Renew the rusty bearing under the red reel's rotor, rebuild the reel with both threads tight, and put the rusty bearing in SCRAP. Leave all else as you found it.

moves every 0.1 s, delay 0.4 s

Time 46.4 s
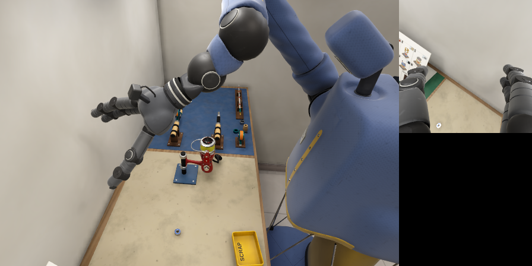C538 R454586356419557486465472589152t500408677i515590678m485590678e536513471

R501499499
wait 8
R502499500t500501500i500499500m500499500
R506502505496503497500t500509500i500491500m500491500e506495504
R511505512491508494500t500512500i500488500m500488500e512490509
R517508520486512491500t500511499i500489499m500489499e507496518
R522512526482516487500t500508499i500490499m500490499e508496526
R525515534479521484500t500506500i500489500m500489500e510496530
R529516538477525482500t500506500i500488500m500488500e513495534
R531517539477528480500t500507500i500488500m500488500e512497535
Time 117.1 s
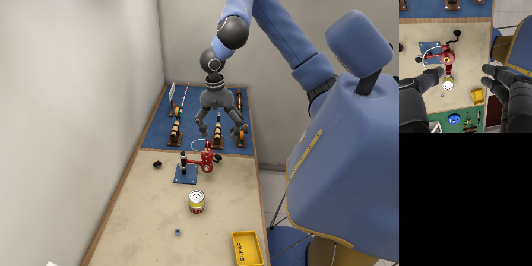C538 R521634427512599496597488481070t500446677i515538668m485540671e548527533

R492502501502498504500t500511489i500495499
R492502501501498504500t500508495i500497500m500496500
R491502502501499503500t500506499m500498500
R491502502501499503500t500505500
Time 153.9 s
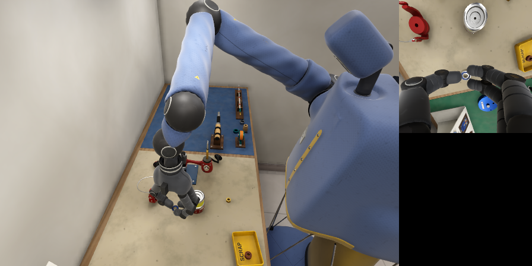C538 R485657366500600500590500456009t500482659i515512660m485514661e508549469

R521496552500526499500e515493550
R522500552500526499500e510504554
R522501551501525499500e510508554
R522501551501524499500e513508552
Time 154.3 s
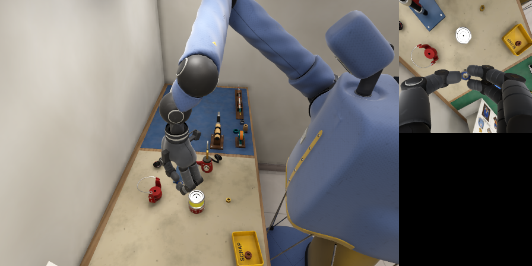C538 R491640381499600500563500422009t500482659i515512660m485514661e523528483

R522501551501522499500e522499549
R522501551501520499500e532489545
R522500549501518499500e531494544
R519500542501514499500e524503541
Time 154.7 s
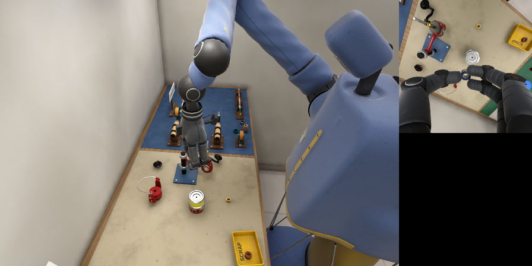C538 R499641401499600499533500406009t500482659i515512660m485514661e527529502

R514500533501509499500e518505533
R508500518501504499500
R503500505501501500500i500499500
Rt500504498
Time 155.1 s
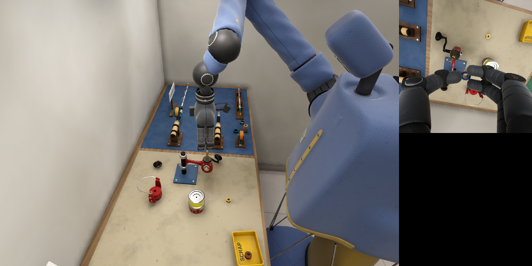C538 R510641426500600499502499400009t500482659i515512660m485514661e542528527

Rm500495497
hold
R501501499
R501503498
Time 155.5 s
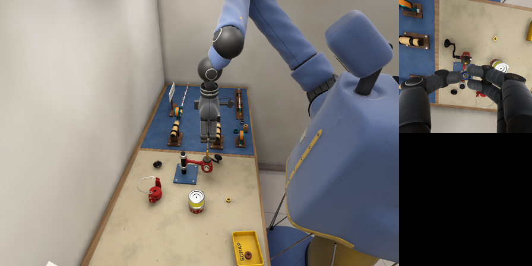C538 R511641431500600500498500400009t500482659i515512660m485514661e545528532

R501505498
R501507498
R501508498
R501509499
